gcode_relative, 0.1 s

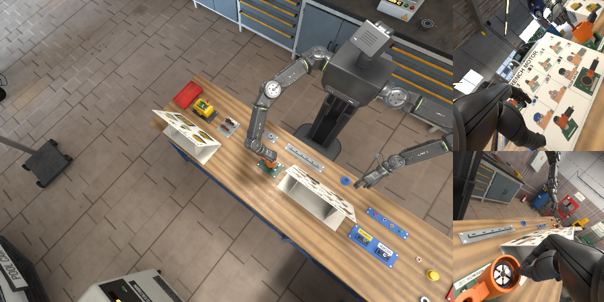R 574 -112 202, -3 8 -100, -36 93 8, 0, tips 14 34 105, 15 45 106, 5 37 55, -9 35 48, -18 35 44. L 413 346 218, 34 0 -94, -87 37 -31, 58, tips 12 -4 105, 20 -74 106, 5 -75 106, -8 -34 56, -18 -33 50. Base. Camera 996 97 1548, -20 -31 -93, -64 76 -12

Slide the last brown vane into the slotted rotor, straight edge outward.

T1 G91 G1 X0.1 Y0.2 Z-4.9 A0.0 B0.0 C0.0 S0.1
T2 G91 G1 X0.0 Y0.0 Z0.0 A0.0 B0.0 C0.0 S58.1
